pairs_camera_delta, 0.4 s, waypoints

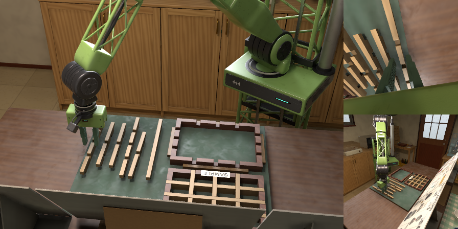R -255 94 1366, 0 80 61, -99 -6 8, 26. Camera 954, 0 -80 -60

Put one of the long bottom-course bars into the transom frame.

position x=+2 y=+31 z=+23 rotation rx=+0.0 ry=-0.7 rz=-0.5
